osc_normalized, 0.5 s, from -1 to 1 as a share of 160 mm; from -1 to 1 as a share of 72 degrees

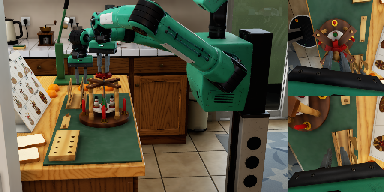R 652 -167 137, 0 1 -100, 100 0 0, 24. L 545 4 235, 0 0 -100, 96 -27 0, 20. Base. Camera 529 1628 632, -9 -95 -30, -100 10 1

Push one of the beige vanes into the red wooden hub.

[0.015, -0.001, -0.214, 0.000, 0.000, 0.000, 0.57, 0.001, 0.000, -0.001, 0.000, 0.000, 0.000, 0.83, 0.000, 0.000, 0.000]
